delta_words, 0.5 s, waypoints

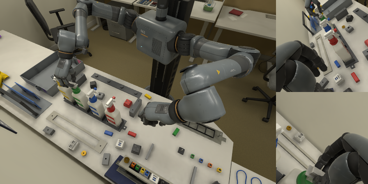R -355 546 476, 0 100 1, -36 1 -93, 11, tips 16 31 124, 24 58 125, 6 60 125, -13 40 64. L 60 464 221, -2 100 0, 93 2 -37, 36, tips 17 -21 124, 26 -73 125, 6 -73 124, -13 -40 66. Base. Camera 794, 0 79 61, 100 0 0

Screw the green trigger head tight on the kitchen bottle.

R left 1 up 1 tipnear 1 cw 59 tipleft 1 close 11t502511497i500497499m500494498r500500499 L near 1 open 1t500501500i500500500m500500500r500500500
